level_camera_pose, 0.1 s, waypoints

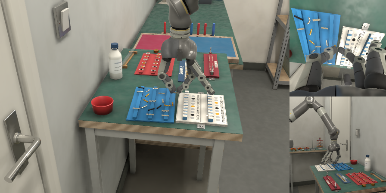R 105 470 909, -1 100 0, 100 1 -5, 1, tips 0 -14 176, 30 106 171, 0 10 178, -30 112 168. Base. Camera 536, 0 49 87, 100 1 0
R526617477499600500600501495001t500500500i500500500m500500500r500500500 B500500500

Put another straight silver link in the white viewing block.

R532619453500600500599500484000t500504498i500504497m500493497r500499501
